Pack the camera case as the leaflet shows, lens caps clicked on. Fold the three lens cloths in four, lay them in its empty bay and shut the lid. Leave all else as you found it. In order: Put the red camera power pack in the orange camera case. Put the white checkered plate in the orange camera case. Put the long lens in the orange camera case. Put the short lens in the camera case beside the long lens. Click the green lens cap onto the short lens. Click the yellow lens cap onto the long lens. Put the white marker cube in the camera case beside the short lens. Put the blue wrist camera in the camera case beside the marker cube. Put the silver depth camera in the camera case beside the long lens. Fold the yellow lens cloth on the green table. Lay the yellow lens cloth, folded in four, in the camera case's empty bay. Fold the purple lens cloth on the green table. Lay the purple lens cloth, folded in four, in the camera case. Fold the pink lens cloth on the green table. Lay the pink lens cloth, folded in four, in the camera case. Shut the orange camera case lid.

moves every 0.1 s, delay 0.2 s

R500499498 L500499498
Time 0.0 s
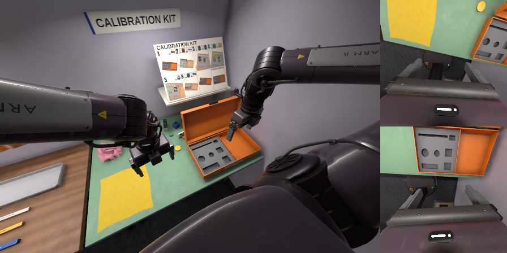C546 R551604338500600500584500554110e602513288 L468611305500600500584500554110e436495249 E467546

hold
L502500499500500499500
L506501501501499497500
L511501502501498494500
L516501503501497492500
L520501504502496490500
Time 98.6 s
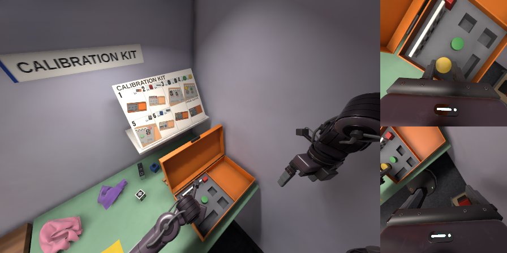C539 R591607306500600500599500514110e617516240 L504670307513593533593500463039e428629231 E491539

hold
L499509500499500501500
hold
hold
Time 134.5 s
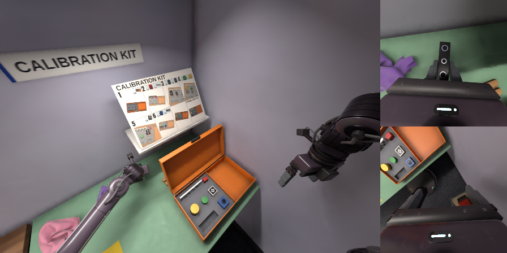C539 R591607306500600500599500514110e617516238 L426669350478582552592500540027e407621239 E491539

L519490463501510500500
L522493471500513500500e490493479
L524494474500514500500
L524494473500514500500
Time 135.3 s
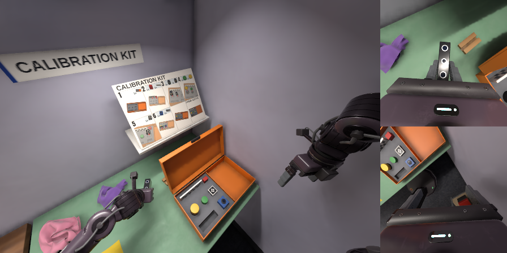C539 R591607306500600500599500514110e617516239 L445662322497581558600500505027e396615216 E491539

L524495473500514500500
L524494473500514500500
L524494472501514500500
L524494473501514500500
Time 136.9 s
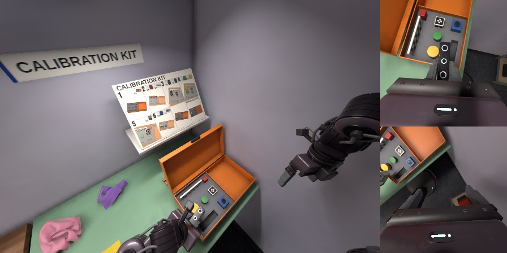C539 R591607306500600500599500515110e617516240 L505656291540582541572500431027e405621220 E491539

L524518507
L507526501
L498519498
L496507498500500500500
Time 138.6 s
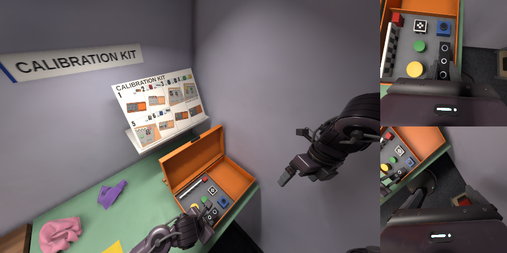C539 R591607306500600500599500514110e617516239 L519668295544583536563500423027e417627229 E491539

L499505499
L500505499
L500505499
L499505499
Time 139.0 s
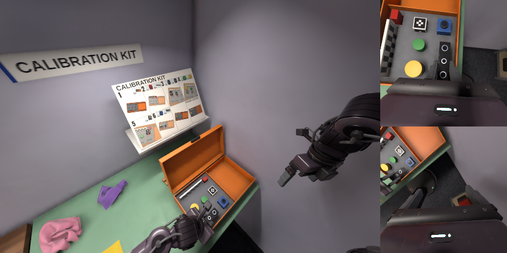C539 R591607306500600500599500515110e617516239 L518671295544582536564500423027e417626230 E491539

L499504499
L499504499
L499505499
L499505499
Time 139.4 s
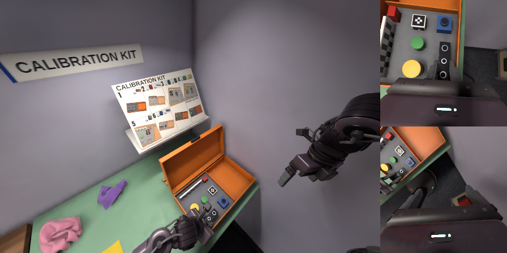C539 R591607306500600500599500514110e617516239 L519673295544582536564500423027e416626230 E491539

L499503499
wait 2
L499501499500500500510
L499501499500500500507
hold
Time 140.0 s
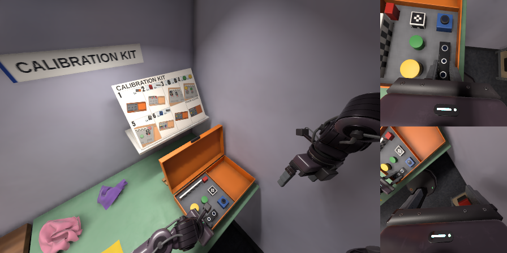C539 R591607306500600500599500514110e617516240 L519675295544582536564500423027e416626230 E491539

hold
hold
hold
hold
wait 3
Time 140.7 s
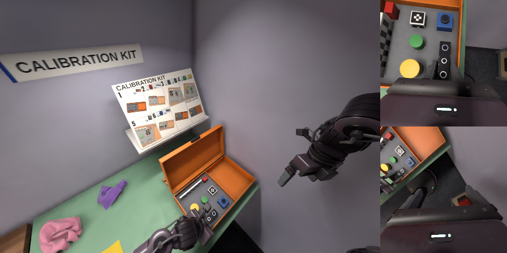C539 R591607306500600500599500515110e617516240 L518675295544583536564500423034e416626230 E491539

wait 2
L500487498
L500475498
L500471499
L499472499
L493474497
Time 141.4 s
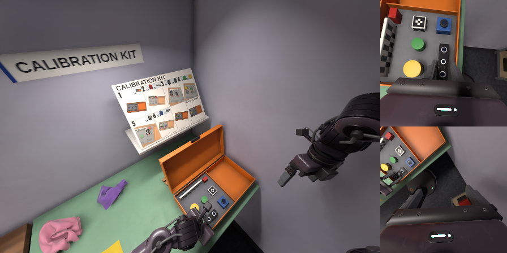C539 R591607306500600500599500514110e617516239 L519670295544582536564500423034e417627229 E491539

L487477495
L484479494
L484481495
L490488497
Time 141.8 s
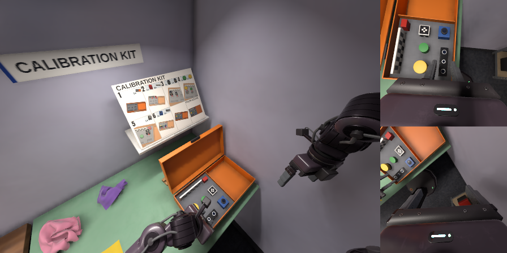C539 R591607306500600500599500514110e616516239 L516659294544582536564500423034e419627224 E491539

hold
hold
hold
hold
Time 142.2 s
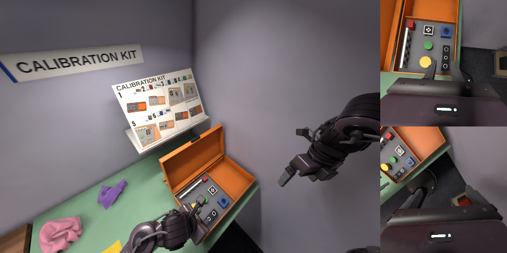C539 R591607306500600500599500514110e617516240 L512653293544582536564500423034e422628218 E491539

L499499499501501500500
L498499500503503500500e492499509
L498499503504505500500e487497514
L497499505506507501500e484495517
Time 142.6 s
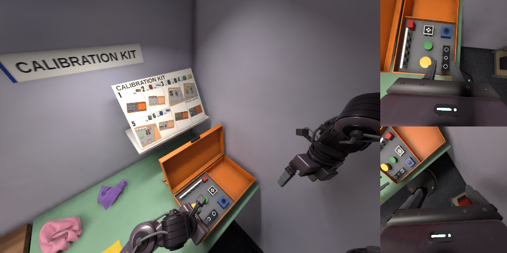C539 R591607306500600500599500515110e617516240 L512654293544582536563500423034e422628218 E491539

L495500506507510501500e479493521
L491501506507513501500e474490524
L487502506507514502500e470485527
L482504506507515503500e466480529
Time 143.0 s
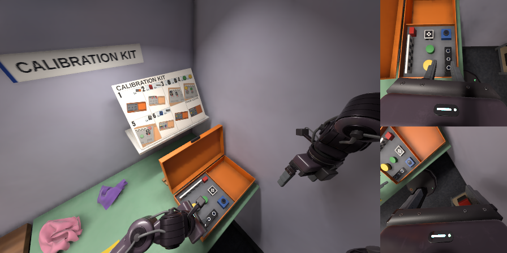C539 R591607306500600500599500515110e617516240 L511653295547580538555508417034e414626226 E491539

L475505506505516504500e465475529
L467506506503516505500e464469528
L459506506501514507500e464463525
L451505505498512508500e466460521
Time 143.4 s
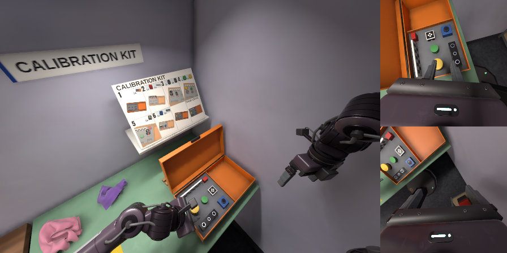C539 R591607306500600500599500515110e617516239 L503655298552578534534518408034e400617238 E491539

L445501505496510508500e468457516
L441498504494508508500e471457510
L440494503493505508500e474457505
L441490501493502507500e478459500
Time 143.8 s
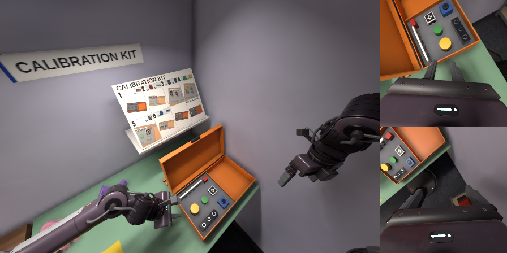C539 R591607306500600500599500514110e617516239 L483657301548584524514519403034e385600246 E491539

L445487499492499506500e482464496
L451485497492498505500e486469494
L457485496493497504500e489473492
L465486496494497503500e492480492
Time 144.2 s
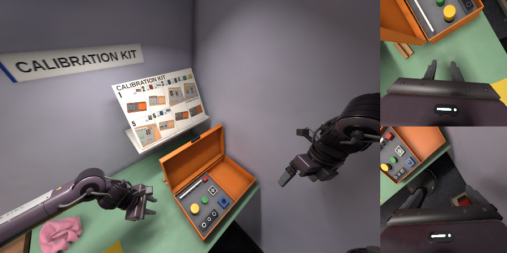C539 R591607306500600500599500515110e617516239 L458653302539591512509510401034e374582245 E491539

L474488496496497502500e495485494
L482491496497497502500e496489495
L490495497
hold
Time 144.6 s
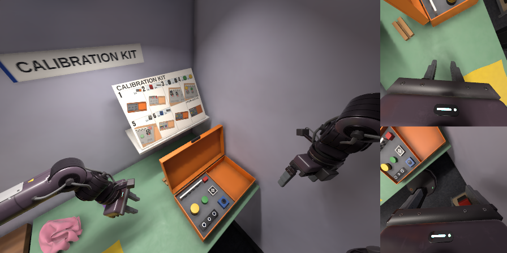C539 R591607306500600500599500515110e617516239 L442647301535594506513502401034e370572241 E491539

hold
hold
hold
B500500501
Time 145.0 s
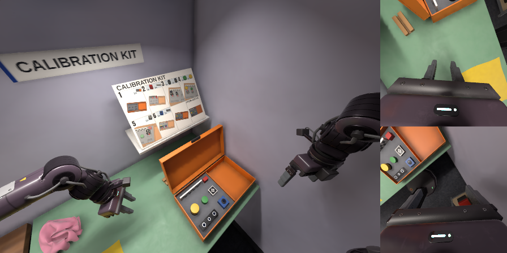C539 R591607306500600500599500514110e617516239 L439646300534594505515500401034e370570241 E491539

B497503507
B491508520
B484514534
L496499496 B478519546
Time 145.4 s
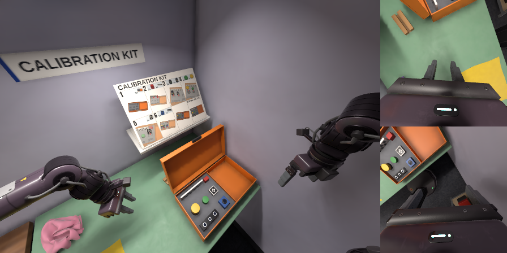C539 R591608306500600500599500514110e617516238 L439646300533594505514500401034e369570241 E491539

B474523556
B470526565
B467527570
B466528573
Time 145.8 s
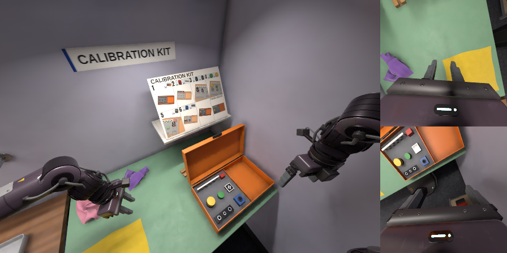C539 R591607305500600500599500515110e619516237 L439646300534594505514500401034e371570244 E491539

B466528572
B468527569
B471524563
B475521553
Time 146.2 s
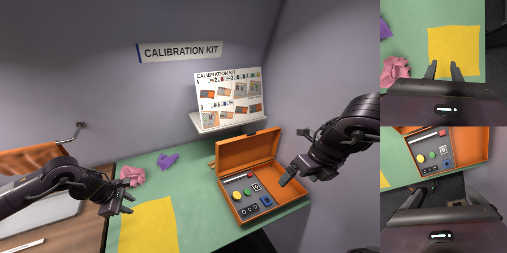C539 R591607306500600500599500515110e619516237 L439646300534594505514500401034e372570246 E491539

B480517542
B487512530
B494506516
hold
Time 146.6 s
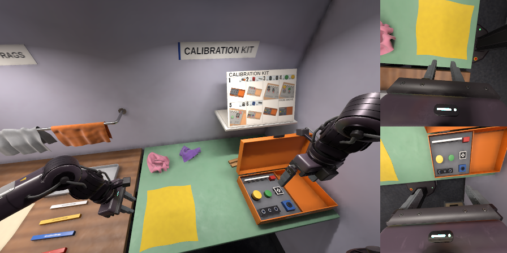C539 R591607306500600500599500514110e619516240 L440646301534594505514500401034e372570244 E491539

hold
hold
hold
hold
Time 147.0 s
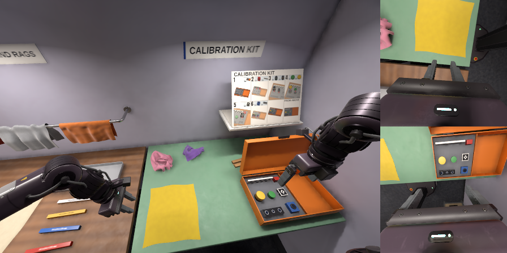C539 R591607306500600500599500514110e617516239 L439646301534594505514500401034e370570240 E491539

hold
hold
hold
hold
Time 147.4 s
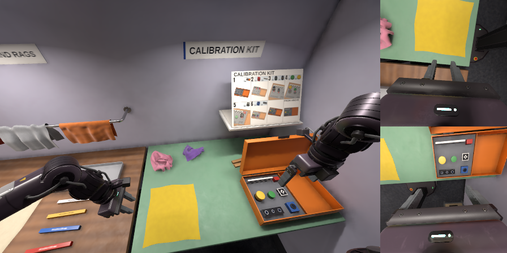C539 R591607306500600500599500515110e617516239 L439646300534594505514500401034e370570241 E491539

hold
E501509
E504532
E507560
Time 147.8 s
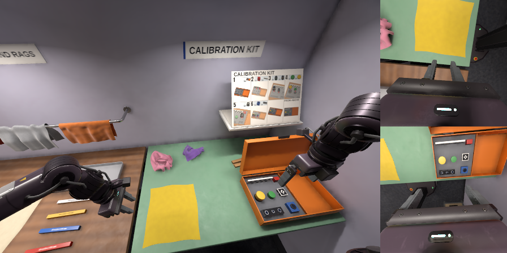C539 R591607306500600500599500514110e617516239 L439646300534594505514500401034e370570240 E491539

E510580
E510579
E507556
hold
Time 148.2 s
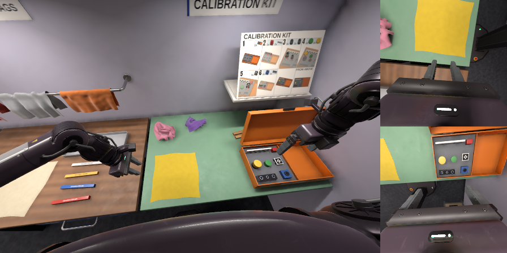C553 R593602306500600500599500512110e617511238 L441641305534594504511500401034e370565247 E493553

hold
hold
hold
hold
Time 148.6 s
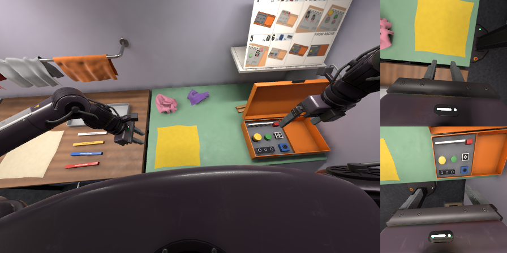C562 R595600307500600500600500510110e617509239 L443639308534594504510500400034e370563252 E494562

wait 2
R500500499
R499502500500499501500
R497506501501498502500e506510503
R495510502502496504500e509517503
R493514503502494505500e511521504
R490518505502493506500e513525507
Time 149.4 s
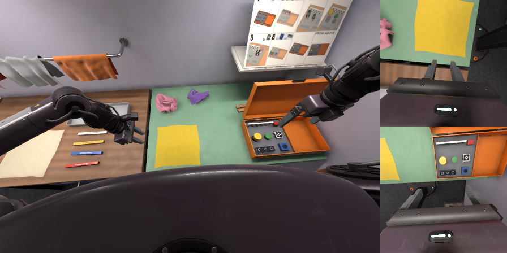C562 R594601307498600500599501511110e619511239 L443639308534594504510500400034e371563252 E494562

R486521506502491507500e513529510
R482524507502489507500e514535512
R477526508503487507500e513540514
R472527509503486507500e510541519
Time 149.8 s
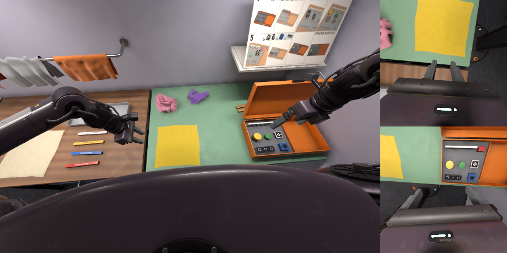C562 R590609310489599502597510522110e624521241 L443639308534594504510500400034e370563252 E494562

R466528509503483507500e507543524
R460529509504481507500e503544528
R456527508504479506500
R452525507505478505500
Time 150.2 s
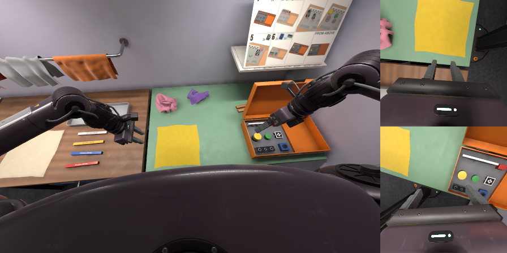C562 R577621314478597502588519544110e628539249 L443638308534594504510500400034e370563252 E494562

R450523506505477504500e490536537
R449520504506475503500e486531538
R451517503507475501500e482527539
R453516500506475500500e479526538
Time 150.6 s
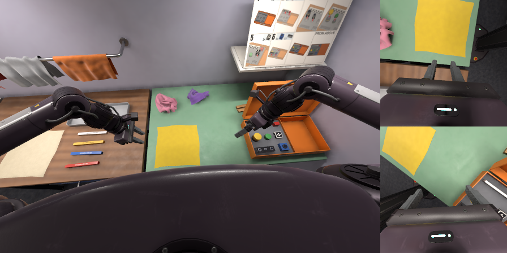C562 R557633317469595499566522571110e626556263 L443639308534594504510500400034e370563252 E494562

R456512500507476500500e477520536
R460510498507477499500e477514533
R464507497507478498500e477510531
R470506497507480498500e478507527
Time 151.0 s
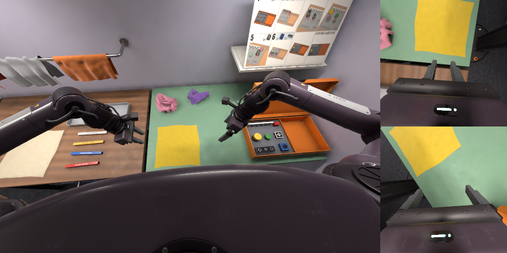C562 R536641319469595496534515593110e617567279 L443639308534594504510500400034e371563251 E494562

R476505498506483498500e481505522
R481503498505487498500e483503518
R486502497504490499500e485501514
R491501498503493499500
